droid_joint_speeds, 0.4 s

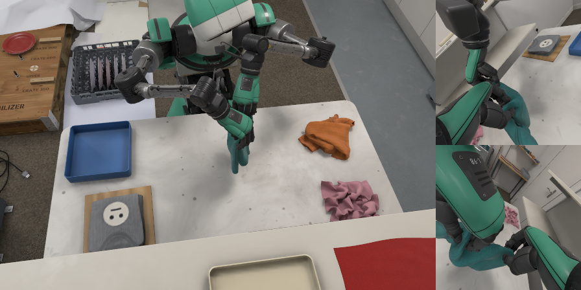R joints 128 27 -70 70 102 -83 -13, 646 -46 245, 1 -1 -100, 49 87 0, 2, tips 16 42 122, 22 59 125, 4 60 126, -12 53 122, -27 55 109. L joints 128 26 -66 99 81 -92 46, 548 -16 244, 0 -1 -100, -89 46 0, 0, tips 19 -42 123, 20 -60 126, 5 -56 126, -12 -50 122, -27 -52 109. Torso joints 60. Base. Camera 1168 -263 1093, -51 15 -85, 25 97 2

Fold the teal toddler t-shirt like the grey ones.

[0.00, 0.00, 0.00, 0.00, 0.00, 0.00, 0.00, 1.00, 0.000, 0.000, 0.000, 0.000, 0.000, 0.000, 0.000, 0.000, 0.000, 0.000, 0.000, 0.000, 0.000, 0.000, 0.000, 0.00, 0.00, 0.00, 0.00, 0.00, 0.00, 0.00, 0.99, 0.000, 0.000, 0.000, 0.000, 0.000, 0.000, 0.000, 0.000, 0.000, 0.000, 0.000, 0.000, 0.000, 0.000, 0.000, 0.000, 0.000, 0.000, 0.000]
